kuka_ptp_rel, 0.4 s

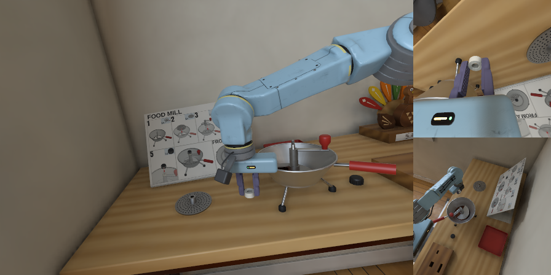R joints -25 46 59 82 -66 88 79, 367 476 86, 1 0 -100, 32 95 0, 23. Torso joints 417. Camera -30 531 338, 96 3 -26, -2 -99 -17

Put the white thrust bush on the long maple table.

PTP_REL {A1 -1.38, A2 3.47, A3 -2.59, A4 3.86, A5 -0.47, A6 -7.86, A7 19.45}
GRIP(13.7)
